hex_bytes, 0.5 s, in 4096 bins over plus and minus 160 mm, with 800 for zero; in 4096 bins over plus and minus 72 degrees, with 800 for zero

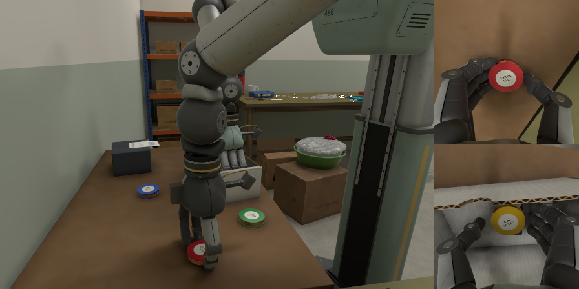R 26 308 692, 0 100 1, 33 1 -94, 69, tips 0 -44 145, 23 42 146, 0 43 147, -23 42 146. L -22 322 407, 0 100 1, 32 1 -95, 51, tips 0 34 145, 23 -26 146, 0 -34 147, -23 -28 146. Base. Camera 340, 0 30 95, 100 -1 0

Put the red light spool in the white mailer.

8007FA6568008008006C88007E080080082580080081D7FE80082B800800800800800800800B6F80080080080080080080080080080080C7F4800800800
